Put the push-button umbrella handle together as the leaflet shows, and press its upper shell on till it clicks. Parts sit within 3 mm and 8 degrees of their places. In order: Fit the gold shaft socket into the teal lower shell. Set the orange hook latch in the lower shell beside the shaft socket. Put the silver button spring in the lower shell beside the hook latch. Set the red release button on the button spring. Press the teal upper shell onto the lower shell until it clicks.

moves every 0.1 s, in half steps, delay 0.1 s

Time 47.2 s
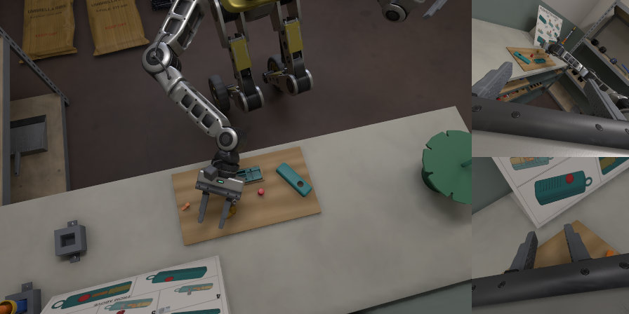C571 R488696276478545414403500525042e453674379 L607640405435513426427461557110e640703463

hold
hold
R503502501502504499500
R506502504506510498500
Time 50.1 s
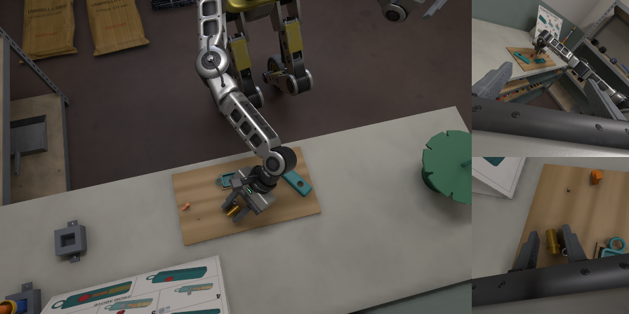C571 R500707285449575458437500577036e489665369 L607640405435513426427461557110e641703463

hold
R500500500500500500464
hold
hold
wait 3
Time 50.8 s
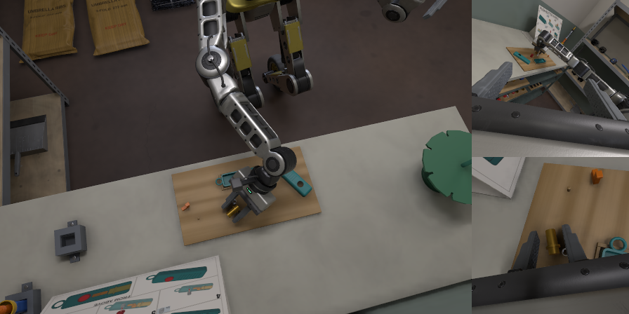C571 R500707285448575458437500577036e489665369 L607640405435513426427461557110e640703463

hold
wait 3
R500492500
R500480500
R500464500500498500500
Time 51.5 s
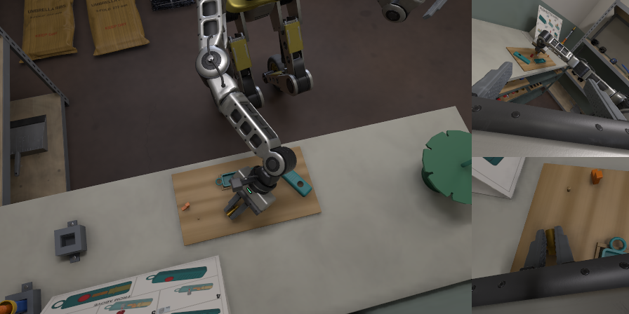C571 R500707285448575458437500577014e489665369 L607640405435513426427461557110e641703463

R503454501500496500500
R501458504500490500500
R505470507500482500500
R506484510500474500500
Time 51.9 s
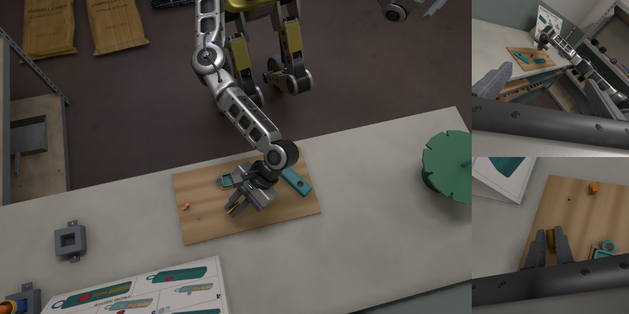C571 R500698286450575456433500575014e486661369 L607640405435513426427461557110e641703463

R507494512498466501500
R508498514498464501500
R510498513500464500500
R510500513501462502500
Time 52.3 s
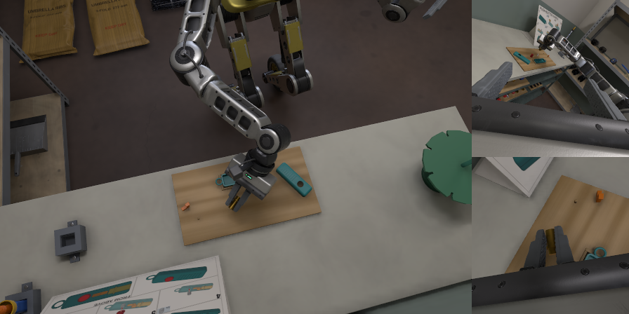C571 R502696288462574444418500557014e472662370 L607640405435513426427461557110e640703463

R510500513498462501500
R510498513498464501500
R510498513498464501500
R510500513500462500500
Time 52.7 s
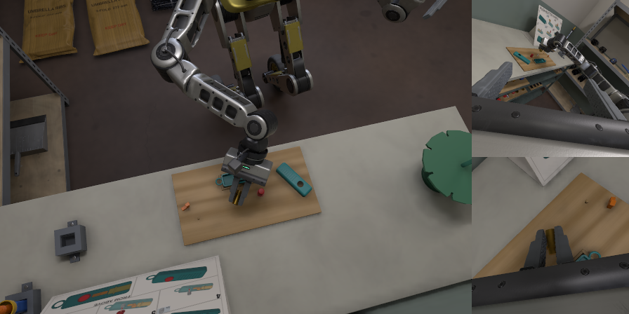C571 R504695291478573435405500531014e461663373 L607640405435513426427461557110e640703463

R510500513499462498500
R510500513497464499500
R508500514498464501500
R508500514498464501500
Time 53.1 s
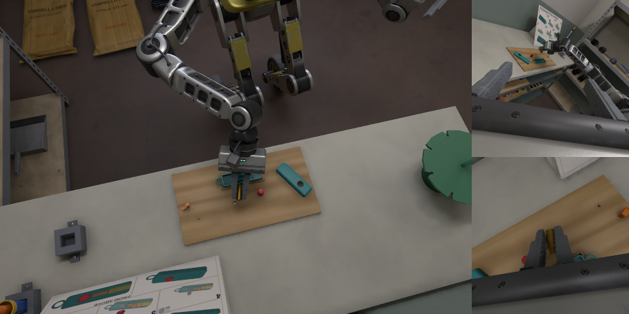C571 R506695294498572431400500503014e451664377 L607640405435513426427461557110e640703463

R510500513499462498500
R510502513499462498500
R510500513498464501500
R510500513498464501500
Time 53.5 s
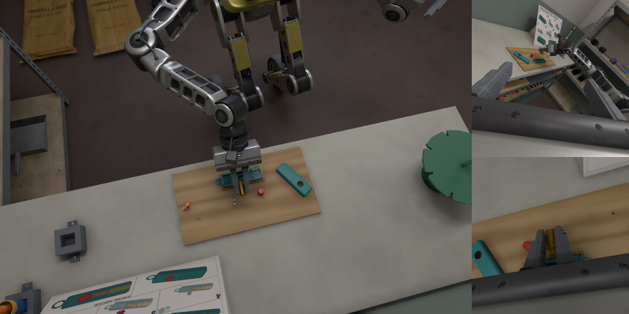C571 R508696297518571432403500475014e444664382 L607640405435513426427461557110e640703463

R510500513499462498500
R508502514499462498500
R510502513499464498500
R510502513498464501500
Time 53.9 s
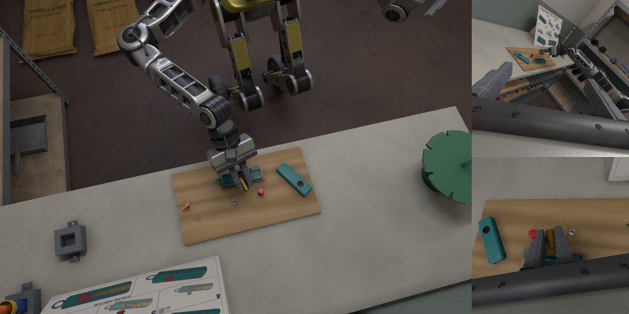C571 R510696301537571439414500448014e440664385 L607640405435513426427461557110e640703463

R510502513498462501500
R508502514499462498500
R508504514499462498500
R510504513497462499500
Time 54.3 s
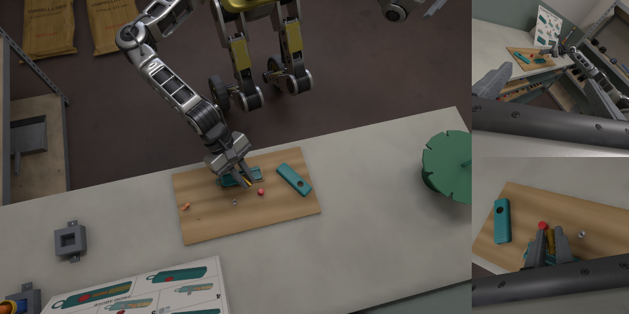C571 R512696304553570452432500427014e438664386 L607640405435513426427461557110e641703463

R510504515497462499500
R510504515500462500500
R510502513500462500500
R510504513499462498500
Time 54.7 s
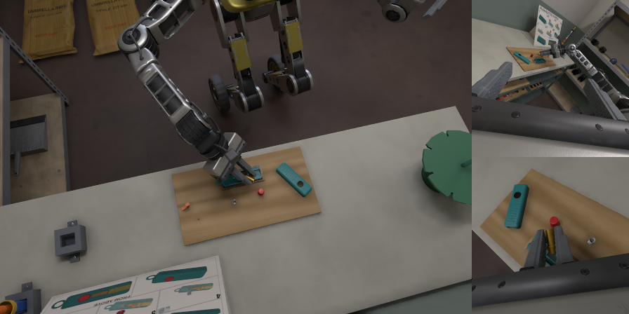C571 R514697307565569468456500410014e440666385 L607640405435513426427461557110e641703463

R510504513499464498500
R510504513499464498500
R510504513499462498500
R510504515500462500500
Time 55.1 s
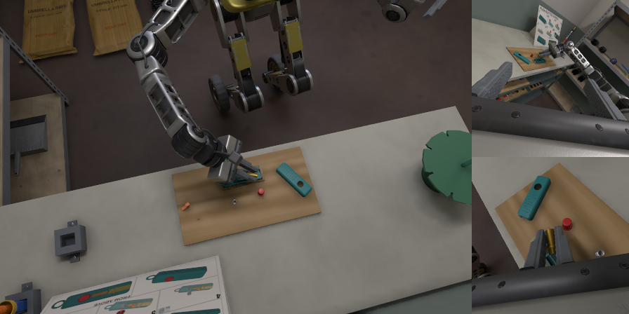C571 R516698310573568488483500401014e446668381 L607640405435513426427461557110e641703463

R510504513500464500500
R507506512499466498500
R507508512499468498500
R506510510500476500500
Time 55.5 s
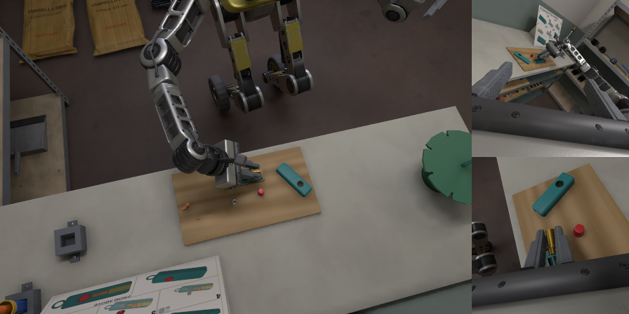C571 R518699313574567508511500401014e455668376 L607640405435513426427461557110e641703463

R505514507500484500500
R501514502
R500510500
R500506500
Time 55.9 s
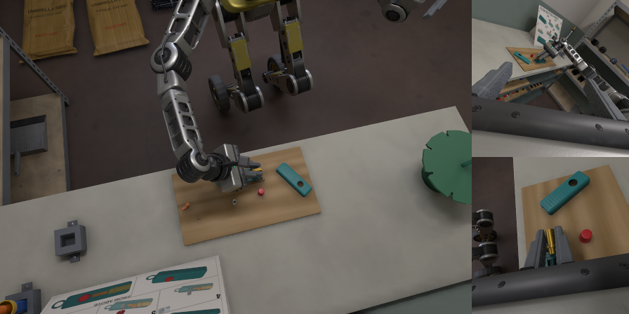C571 R519701314573566518524500403014e461669374 L607640405435513426427461557110e641703463

hold
hold
hold
R500500500499500503500
R500500500499500507500
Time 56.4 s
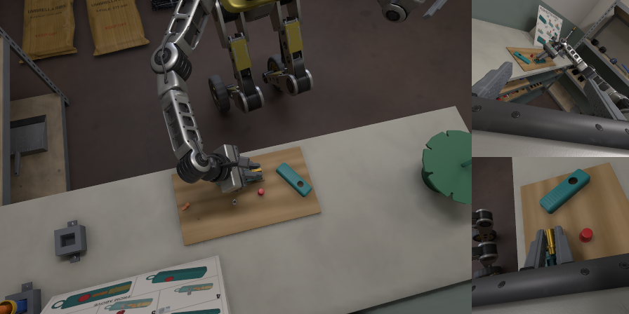C571 R519702314573566518524500403014e461669374 L607640405435513426427461557110e641703463

R500500500497500510500
R500500500496500512500
R500500500496500512500
R500498500499500507500
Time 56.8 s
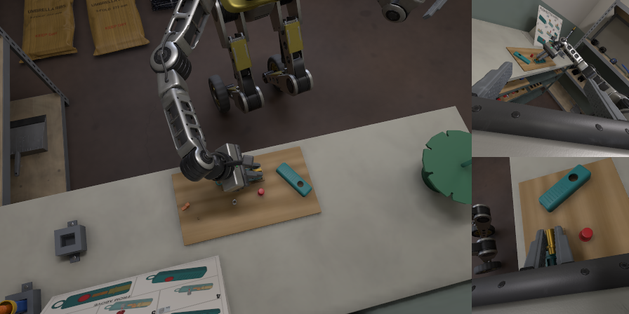C571 R519702314568572517524500403014e461668374 L607640405435513426427461557110e641703463

hold
hold
hold
R500502500
R500504500
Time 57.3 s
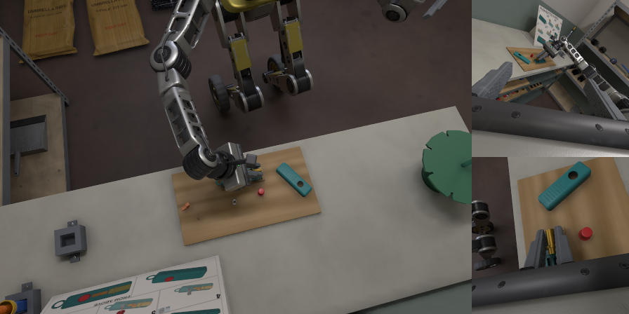C571 R519702314565574516524500403014e461667374 L607640405435513426427461557110e640703463

R500508500
R500510500503500501500
R500510500
R501508502
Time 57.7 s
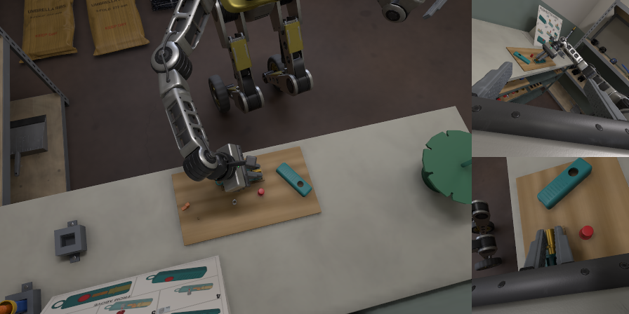C571 R519704314565574517524501403014e461667374 L607640405435513426427461557110e640703463

R500506500
hold
hold
R500500500500500500511
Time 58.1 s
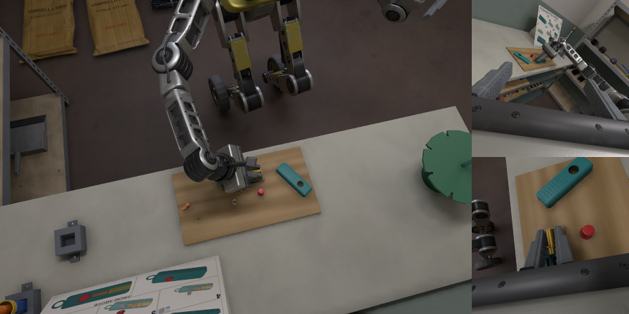C571 R519705314565574517524501403014e462668374 L607640405435513426427461557110e641703463

hold
hold
hold
R500494500
R497488499500504500500
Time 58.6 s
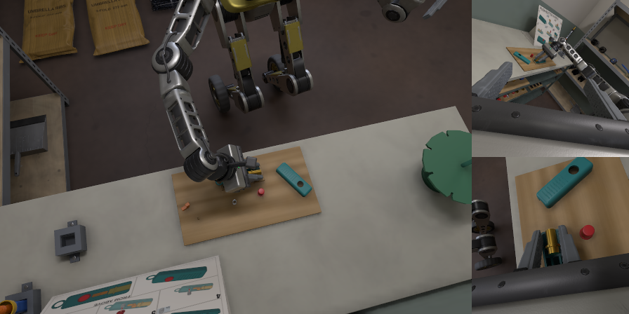C571 R519705314565574517524501403025e462668374 L607640405435513426427461557110e641703463

R491484495499514498500
R484484493499524498500
R479488491500532500500
R478492489501536497500e446492526
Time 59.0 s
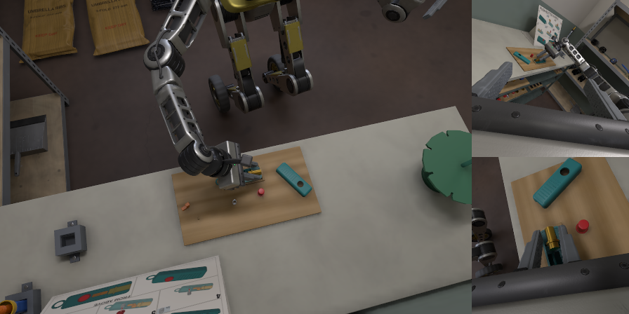C571 R517702313567574508511501401025e456668376 L607640405435513426427461557110e641703463

R478496487501538497500e450496526
R476496488499538498507e453498527
R476496488499538498500
R476496488499538498500
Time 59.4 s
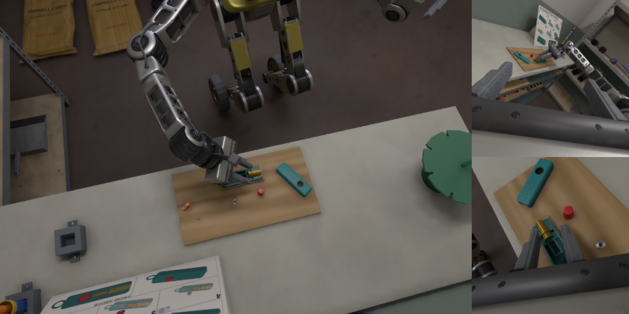C571 R512701311568573488482501402032e445667381 L607640405435513426427461557110e640703463

R476496488500538500500
R476496488500538500500
R476496488499538498500
R476496488499536498500
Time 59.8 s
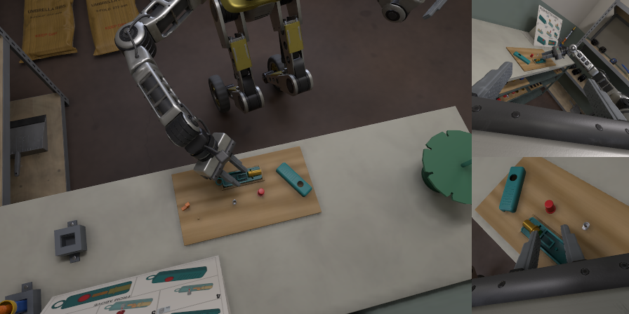C571 R507700308562572469454501411032e438665387 L607640405435513426427461557110e640703463

R476496488499538498500
R478498487500538500500
R478498487500538500500
R476496488497538499500
